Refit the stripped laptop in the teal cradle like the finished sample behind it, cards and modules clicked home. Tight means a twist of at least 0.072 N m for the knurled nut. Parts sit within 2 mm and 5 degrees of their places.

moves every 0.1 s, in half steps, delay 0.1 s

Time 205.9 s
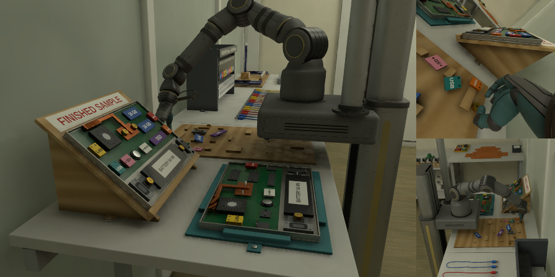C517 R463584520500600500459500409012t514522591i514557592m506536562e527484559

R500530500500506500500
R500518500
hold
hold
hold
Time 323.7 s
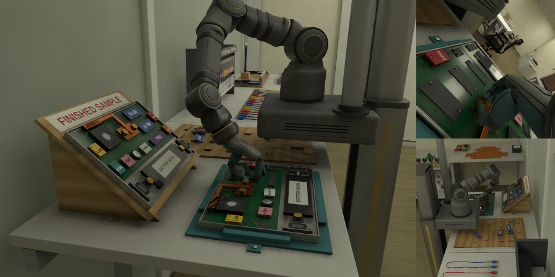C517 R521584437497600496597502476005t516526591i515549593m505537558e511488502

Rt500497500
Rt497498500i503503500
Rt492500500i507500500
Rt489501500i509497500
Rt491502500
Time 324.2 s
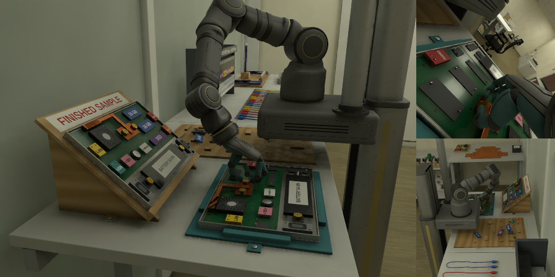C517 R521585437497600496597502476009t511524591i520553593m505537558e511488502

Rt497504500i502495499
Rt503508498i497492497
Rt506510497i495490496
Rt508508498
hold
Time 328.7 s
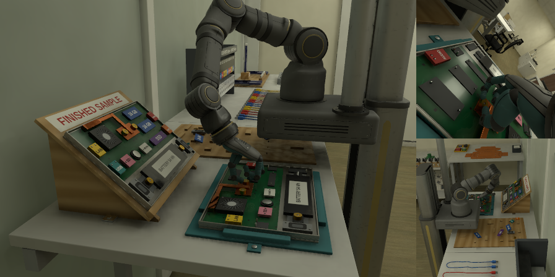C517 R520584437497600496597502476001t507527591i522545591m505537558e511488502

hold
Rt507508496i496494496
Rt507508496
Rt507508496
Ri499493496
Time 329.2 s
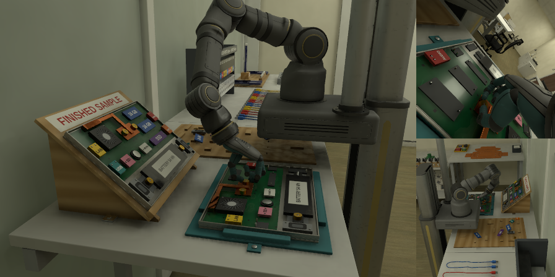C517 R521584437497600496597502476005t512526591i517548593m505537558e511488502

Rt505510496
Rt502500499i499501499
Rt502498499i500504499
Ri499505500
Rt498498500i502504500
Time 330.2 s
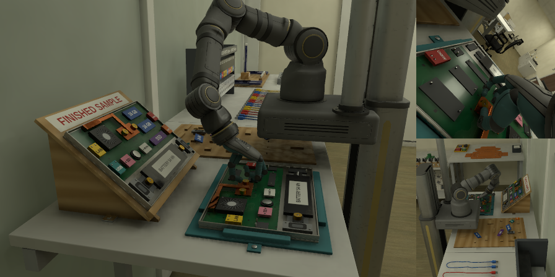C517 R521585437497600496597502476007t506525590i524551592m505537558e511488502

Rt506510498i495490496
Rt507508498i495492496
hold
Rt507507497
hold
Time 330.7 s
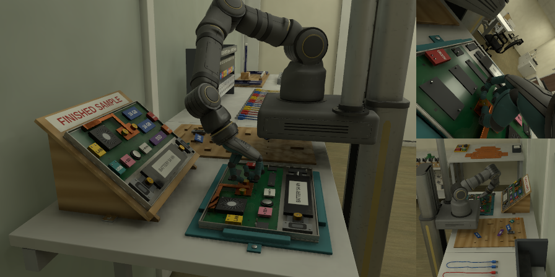C517 R520584437497600496597502476001t508527591i522545591m505537558e511488502

Rt507507497i496495497
Rt507507496
Rt507508496
Rt506509496i498493496
Rt505509496
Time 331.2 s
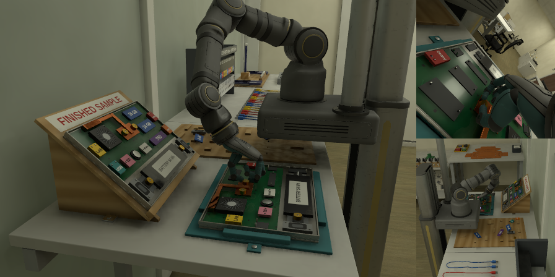C517 R521584437497600496597502476004t513526591i518548593m505537558e511488502

Rt503500500i498501500
Rt502499499i499504499
Rt501498499i499506499
Rt499498500i500504500
Rt495499500i504502500
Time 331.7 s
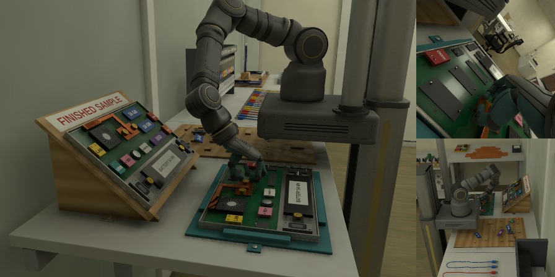C517 R521585437497600496597502476008t516524590i515552592m505537558e511488502

Rt491500500i508499500
Rt490502500i509497500
Rt493503500i505496500
Rt499506500i500493499
Rt504509498i495491497
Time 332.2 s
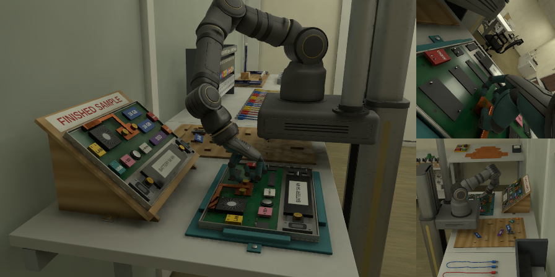C517 R521585437497600496597502476006t505525591i524550592m505537558e511488502

Rt506510497i494490496
Rt507507498i496494497
hold
Rt507507497
Rt507507497
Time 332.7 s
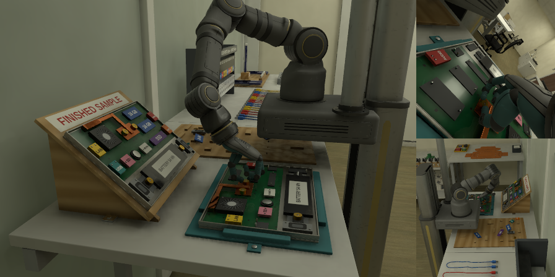C517 R520584437497600496597502476002t508527591i521546592m505537558e511488502

Rt507507496i497495496
Rt507508496
Rt507508496i497494496
Rt506509496
hold
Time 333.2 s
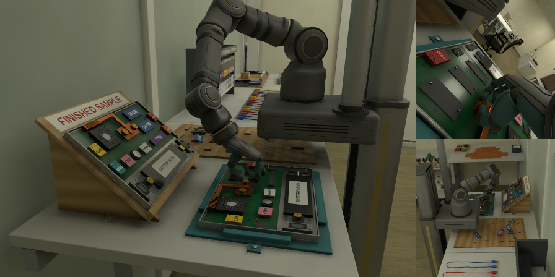C517 R521584437497600496597502476004t514526591i517548593m505537558e511488502

Rt502499500i499502500
Rt501498500i498505500
Rt501497500
Rt497498500i502503500
Rt492500500i507500500
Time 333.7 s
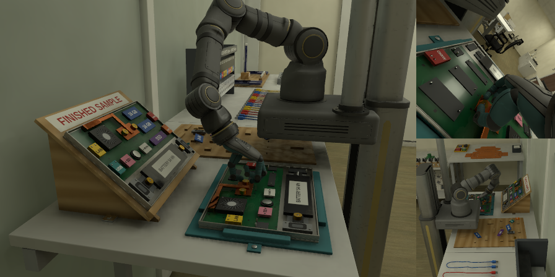C517 R521585437497600496597502476009t516523591i515553593m505537558e511488502

Rt490502500i510498499
Rt492503500i507496499
Rt497504500i502495499
Rt503508499i497492498
Rt506510498i495490497
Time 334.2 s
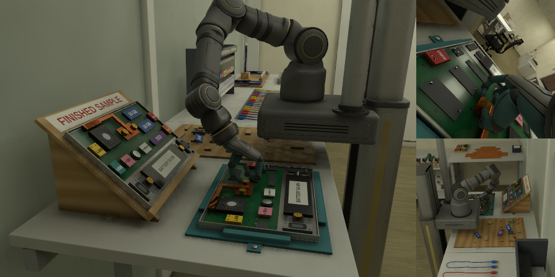C517 R521585437497600496597502476004t506526591i524548592m505537558e510488502

Rt507508498i495493497
hold
Rt506507497
Rt506507496
Rt507508496i497494496
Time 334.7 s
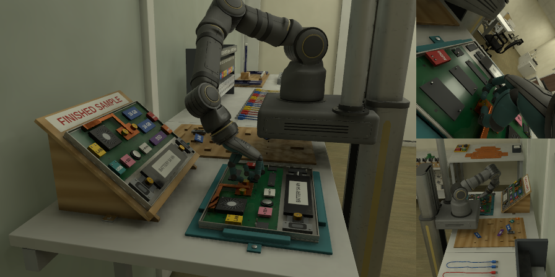C517 R520584437497600496597502476002t509527591i520546592m505537558e511488502

Rt507508496
hold
Rt505509496i499493496
hold
Rt502500500i498501500
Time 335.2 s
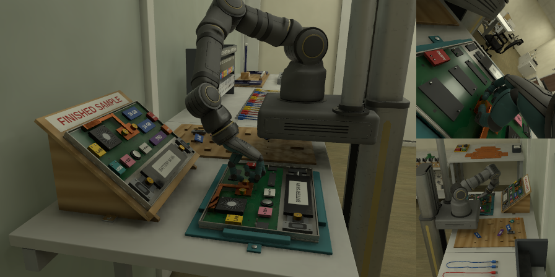C517 R521584437497600496597502476005t514526591i516548593m505537558e511488502

Rt502498499i499504499
Rt502497499i499505499
Rt499498500i501504500
Rt494499500i505502500
Rt490501500i508498500
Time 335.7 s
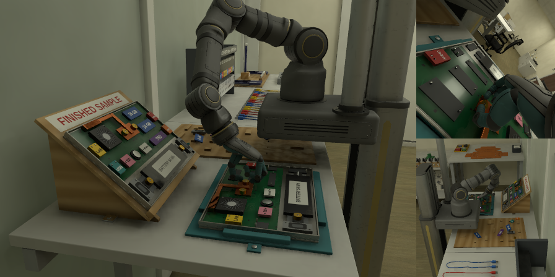C517 R521585437497600496597502476009t515523591i516553592m505537558e511488502

Rt490502500i508497500
Rt494503500i504496500
Rt501506499i499493499
Rt506510498i496490497
Rt507510497i495491496
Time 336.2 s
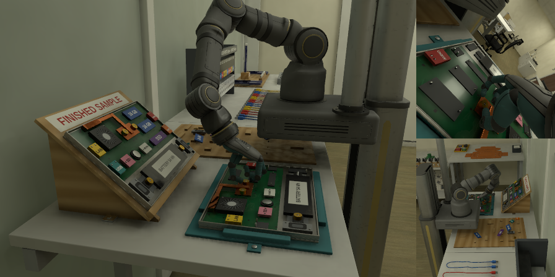C517 R521585437497600496597502476003t506527590i523547592m505537558e511488502

Rt507507498
hold
Rt508507497
Ri496495496
Rt508508496
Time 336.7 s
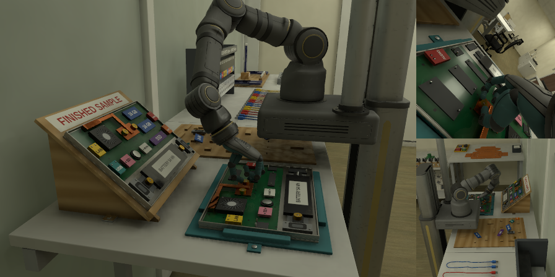C517 R520584437497600496597502476002t508527591i522545592m505537558e511488502

Rt508508496i496494496
hold
Rt506509496i498493496
hold
Rt503499499i499503499
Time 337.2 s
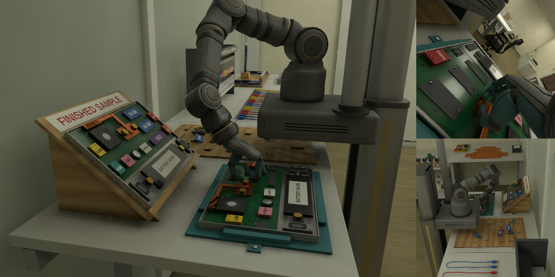C517 R521584437497600496597502476005t513525591i516549593m505537558e511488502

Rt503498499i499505499
Rt501498500i500505500
Rt496498500i503503500
Rt492500500i508499500
Rt490501500i510497500
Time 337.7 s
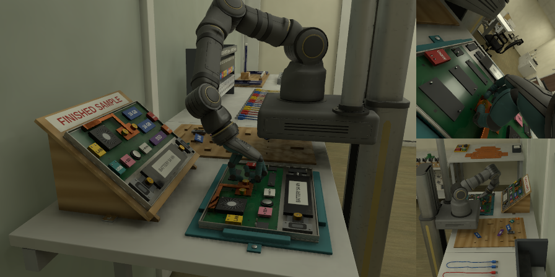C517 R521585437497600496597502476010t513523591i517554592m505537558e511488502

Rt493503500i506496500
Rt498505500i501494499
Rt504508498i496491497
Rt506510497i494490496
Rt507507498
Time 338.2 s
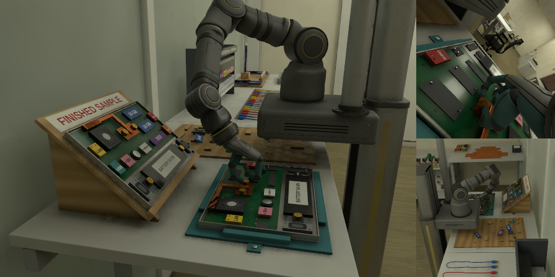C517 R520585437497600496597502476001t507527591i522545591m505537558e510488502

Rt507507498
hold
Rt507507496i496495496
Rt508507496
Rt508508496
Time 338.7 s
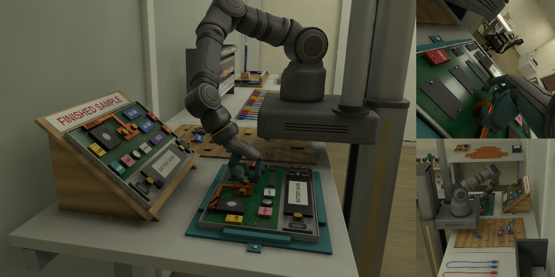C517 R521584437497600496597502476003t509527591i520546592m505537558e511488502

Rt508508496i498494496
hold
R500500498498500500500
Rt504507497i500494497
R500500500t503503499i499500499
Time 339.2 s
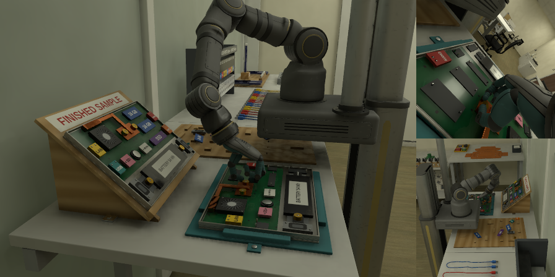C517 R521584437497600496597502477004t513526591i516548592m505537558e511488502

Rt503498500i498505500
Rt503497500i499506500
Rt501497500
Rt500498500
Rt499499500
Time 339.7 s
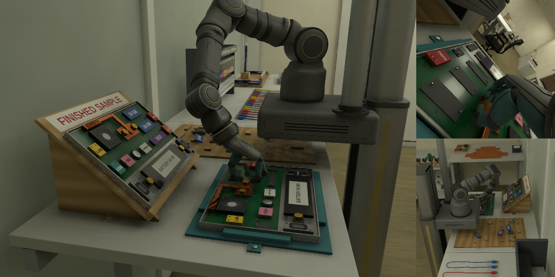C517 R521585437497600495597502476010t516523591i515554592m505537558e510488502

Rt499500500
Rm500500501
Rt499500500i499502499m500499503
Rm500499504
R500500502500498500500
R498500502502490500500
R498500500502478498500
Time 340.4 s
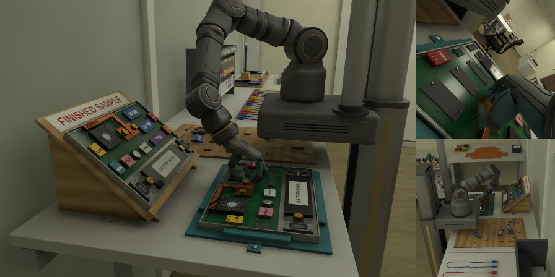C517 R521585437497600496597502478010t515523591i514556591m505536562e510488502

R498498500504456498500
R498500498506438497500
R498500498506424497500
R498500498508422497500
R498498498506434497500
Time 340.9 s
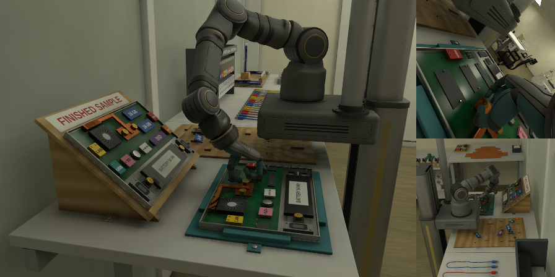C517 R520585437500600498599501515010t515523591i514556591m505536562e512494493

R498498500506452499500
R498498500502470500500
hold
R500500502500494500500
hold
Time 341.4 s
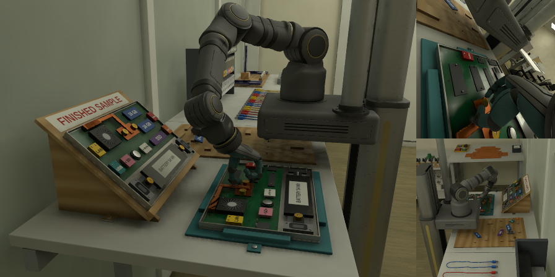C517 R520585436500600500593500536010t515523591i514556591m505536562e513496488

hold
R500498502t500503500i501497500
Rt500505500i501495500
hold
Rt499498500i500495500
Rt500501499i500498499
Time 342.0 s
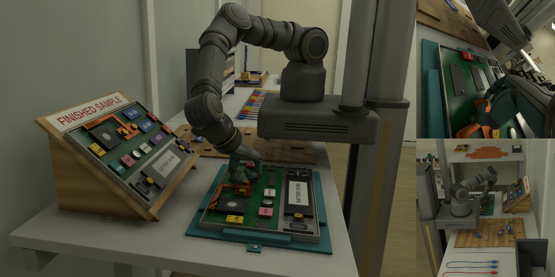C517 R520585437501600500593499536006t515525591i515551592m505536562e513496488

Rt501511494i502490494m500500498
Rt501514493i502489493m500500497
R500498502t501512494
Rt502514493i503487493m500500497
hold
Rm500500497
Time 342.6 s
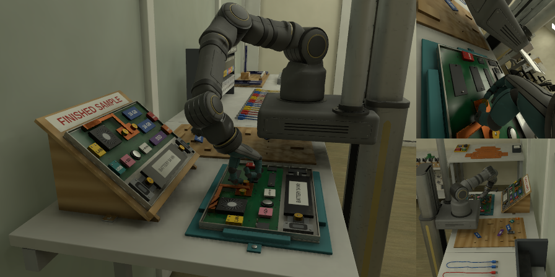C517 R520585437500600500593499536004t515527590i515550592m505536558e513496488

Rt502517491i503484490
Rt502519489i504482488m500500497
Rt503522486i505480485
Rt502518490i503484489m500500498
Rt501514493i502487492m500500498
Rt502515492i503486491m500501498
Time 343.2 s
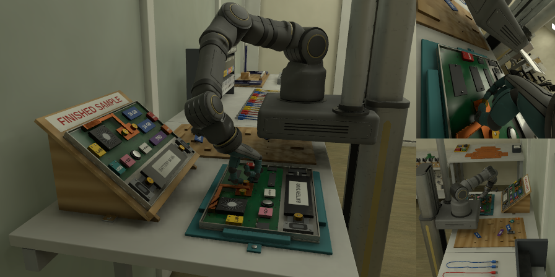C517 R520585437500600500593499536004t515527591i515550592m505536554e513496488

Rt502518489i503484488
R500500502500506500500t502520488i502483487m500501499
R500500500500520500500t503521486i503481485
R500498500500532500500t505523485i505479484
R500498500500532500500
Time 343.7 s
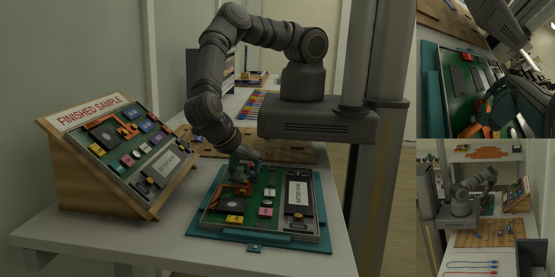C517 R520585437500600501595499532004t514527591i516550592m505538552e513496489

R500500500500528500500i504480484
R500500500500522500500t504521486i504481485
R502500500500520500500t505520487i504481486
R502500500500518500500t505519488i504482487
R500500500500518500500
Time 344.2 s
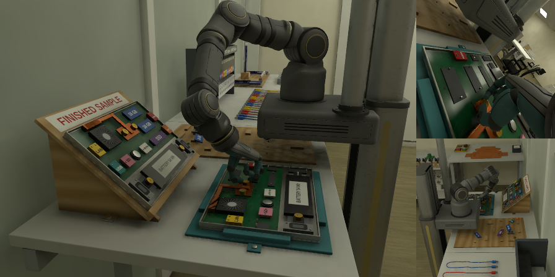C517 R520585437500600501599500516004t513527591i516550592m505538552e512494492

R500500500498518500500t505519489i504483488
R500500498498518500500t505518489
R500500498500518500500i504484488
R500498502500498500500
R500498502500494500500
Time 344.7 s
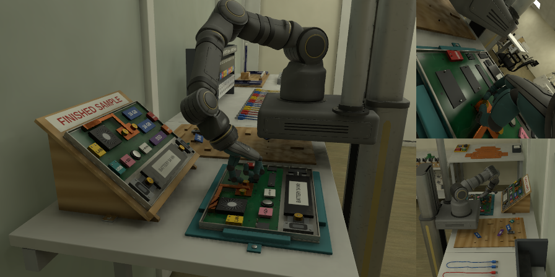C517 R520585437500600500600500505004t513527591i515550592m505538552e511493494

hold
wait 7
Rt506519488i504483488
hold
hold
hold
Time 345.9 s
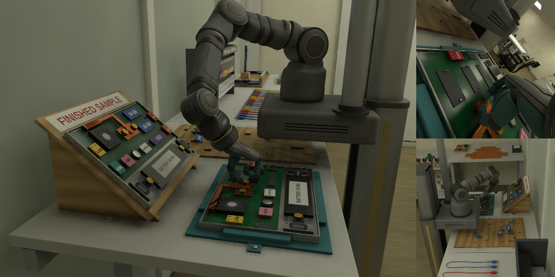C517 R520585437500600501600500509004t513527591i515550592m505538552e511494494

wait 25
Rt507519489i504484488
hold
hold
hold
hold
hold
hold
hold
hold
hold
hold
hold
Rt507520488i504483488
hold
hold
hold
hold
hold
hold
hold
hold
hold
hold
hold
hold
hold
hold
hold
hold
hold
hold
hold
hold
hold
hold
hold
hold
Rt508520489
R500498502500506500500
R500498502500518500500
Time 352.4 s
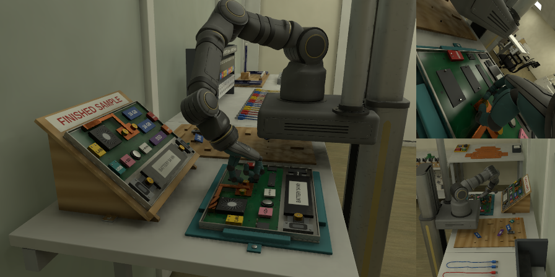C517 R520585437500600501600500508004t514527591i515550592m505538552e511494494

R500500502500532500500
R500500502500542500500
R500500502500546500500t507520488i504482487
R500500502500546500500t507521487i504482486
R500498502500544500500
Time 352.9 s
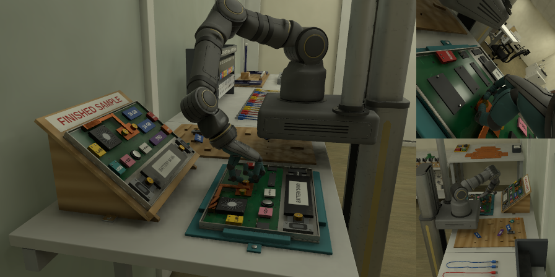C517 R520585437500600501599500485005t514527591i516550592m505538552e511491498

R500498502500536500500t508522486
R500498502500528498500i504481485
R500498502498522498500
R500498500498518500500
R500498500498516500500
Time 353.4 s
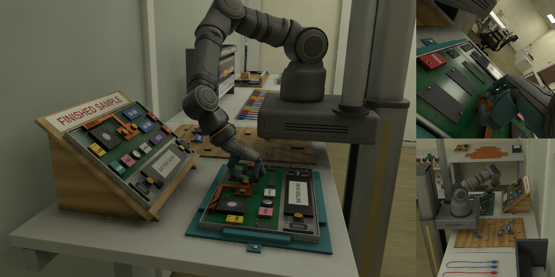C517 R520585437500600500594500467004t516527591i516549592m505538552e510489502

R500498500500514500500t506522487i504481486
Rt504520489i504482487
Rt495494504i499503502m500499505
Ri499506504m500499510
Rt494491504i499506504
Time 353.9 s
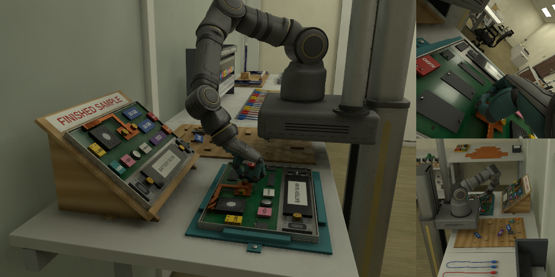C517 R521585437500600501592500461000t520536588i516547591m505536557e510488503

R496500500t494494503
Rt494494503i500499500
R498500500t493493503
R498500500t492493503
Rt492492504
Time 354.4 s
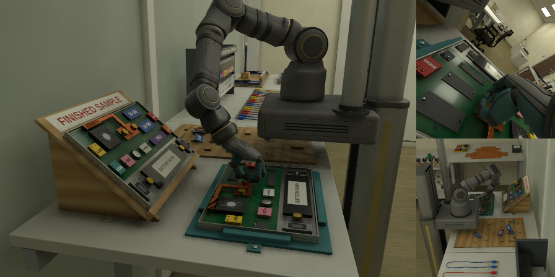C517 R521584437501600501592500461000t518534588i515548592m505537562e510488503

R496500498t492492504
Rt492492504
Rt491491504
hold
Rt491491503
Rt491490503
Rt490490503
hold
Rt490490504
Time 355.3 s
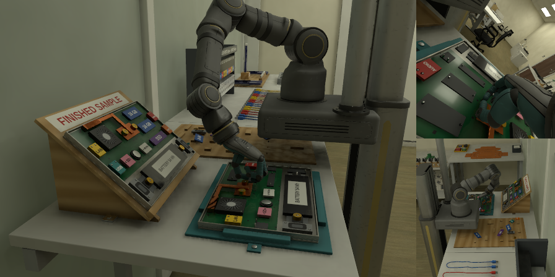C517 R522584438501600501592500461000t515532590i515548592m505537562e510488503

hold
Rt490490504
hold
R498500500500500500500
Rt490489504
Rt490489504
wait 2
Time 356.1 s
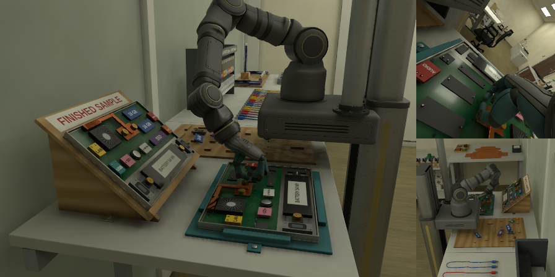C517 R523584438501600501592500461000t513530591i515548592m505537562e511487504

Rt492491502
Rt492485501i499506499
Rt493482501i499508500
Rt493482501i499506500
Rt497491499
Rt505506499
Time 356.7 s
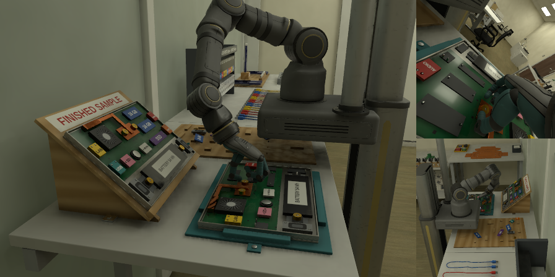C517 R522584437500600501592500461021t507513592i514555592m505537562e510488503

Rt507510499
R498500500500496500500t506509499
R494500499500490500500t503505499
R490500497500478500500
R490500497498458500500
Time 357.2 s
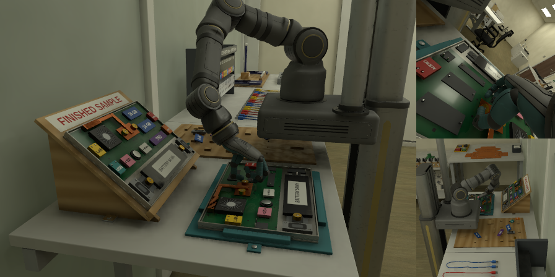C517 R521584437501600501593500463011t514522591i514555592m505537562e510488502

R492502497498440500500
R492502497498424500500
R494502497500418500500
R494500497500418500500
R494500499500426500500
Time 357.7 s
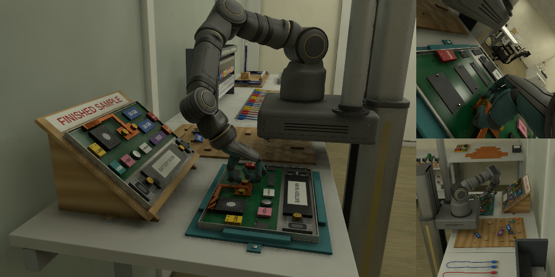C517 R520585436500600500600500504010t514523591i514555592m505537562e511495493

R494500501500442500500
R496500500500458500500
hold
hold
hold
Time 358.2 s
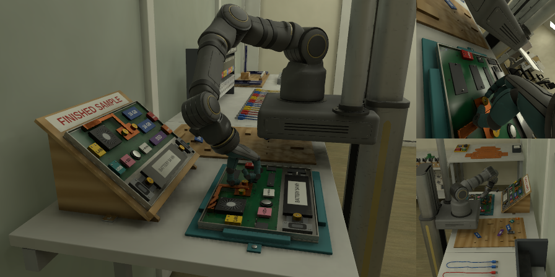C517 R519585436501600500593499536010t515523590i514555592m505537562e513497488

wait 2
R502498504t499501500i500496499
R505498506t500502500i501495500
Rt500503500i500499500
R503498506t500503500i500501500
Rt500503500
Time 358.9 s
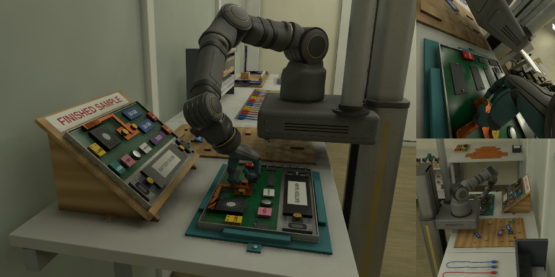C517 R520585436500600500593500537007t515525590i515553592m505537562e513497488

Rt500503500
Rt500501499i501496499
Rt501510495i502487494m500500498
Rt502519488i504480487m500500497
Rt503521486i505480486
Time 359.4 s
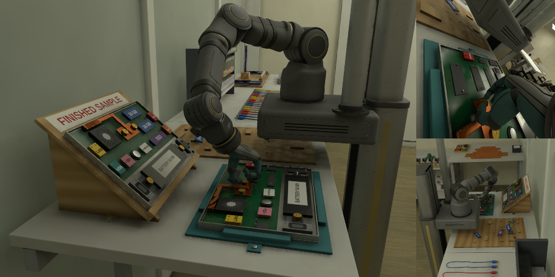C517 R520585437500600500593499537004t515527590i515551591m505537560e513497488

Rt503519489i504482489m500500497
R500498502500504500500t502515492i503486492
R500500502500518500500t502513493i503487493m500500497
R500500500500532500500
R500500502500544500500t501514492i502486492m500500497
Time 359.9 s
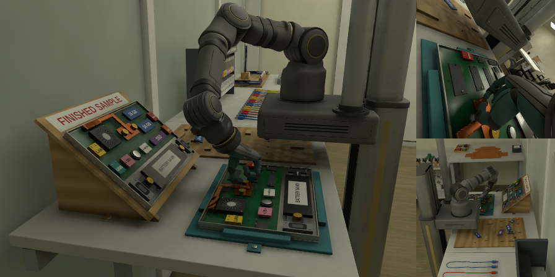C517 R520585436500600500595499531004t516528591i519551592m505537556e513496489

R498500502500548500500t501516490i500485490
R498500502500550500500t502519488i500483488m500500498
R500500500500552500500t505520487i504481487m500501498
R500498500500552500500t506522485i505480486
R500498500500550500500t506520486i503482487
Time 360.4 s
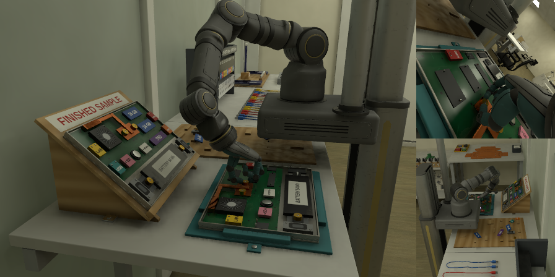C517 R520585437500600500600500499004t511528590i516551591m505538553e511493496

R500498500500540500500t507521485i504481486
R498498498500530500500t508523484i504479485
R500498502500490500500
hold
R500500500
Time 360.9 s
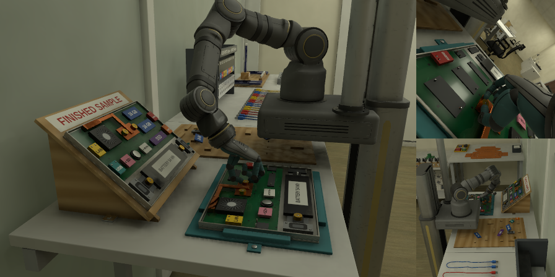C517 R520585437500600500599500488003t510528591i516550592m505538553e510492498

Rt509523483
hold
Rt505513493i501488493
Rt499500500i500499500
Rt501499500i501501500
